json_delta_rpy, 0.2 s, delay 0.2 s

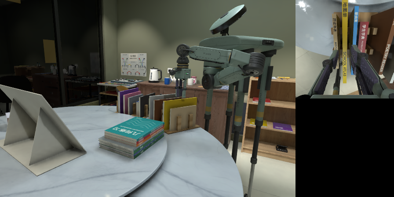R 551 87 181, 0 0 -100, 4 -100 0, 30. Base. Camera 1203 956 379, -44 -88 -21, -90 45 1

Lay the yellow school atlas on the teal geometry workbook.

{"arm": {"position": {"x": -0.2, "y": 0.2, "z": -10.6}}}
